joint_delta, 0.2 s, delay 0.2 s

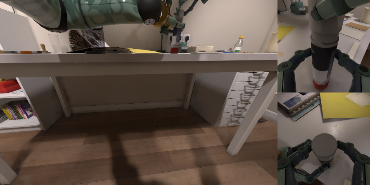R joints 106 -18 -34 43 68 -73 63, 553 213 888, 20 80 -56, 97 -24 1, 27, tips 0 -18 95, 0 20 96. L joints 107 71 -87 124 -164 47 -12, 551 213 834, 98 -12 -15, -12 -99 0, 25, tips 0 18 96, 0 -18 96. Torso joints 87. Head 39 23. Camera 119 59 753, 72 58 -39, 63 -78 0

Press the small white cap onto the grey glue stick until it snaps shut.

R492499498500497505496485t500533477i500457459 L500500500499500499500485t500484494i500523490
